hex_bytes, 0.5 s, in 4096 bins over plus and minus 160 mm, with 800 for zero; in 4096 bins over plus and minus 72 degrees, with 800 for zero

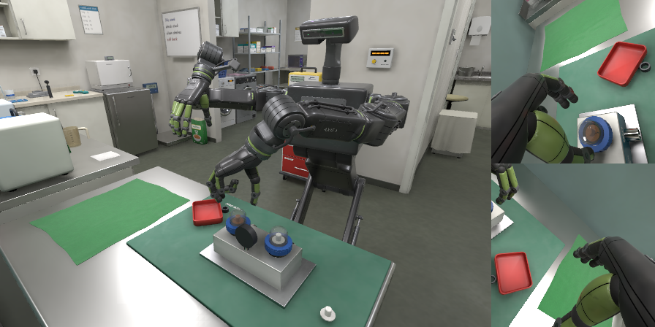R -148 210 766, 0 100 0, -52 0 -85, 96, tips 15 -12 123, 21 106 124, 4 106 125, -13 107 122, -28 104 102. L -25 312 532, 1 100 -1, 95 -1 -30, 65, tips 15 -7 124, 23 -87 125, 6 -87 125, -10 -40 66, -22 -39 60. Camera 1289, -1 39 92, 100 2 0

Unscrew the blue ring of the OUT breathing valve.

8008008008008008000008008008008008008008008008008008008008008008007D980F8AD8088058005817FE7F080080080F800800800800800800800800800800
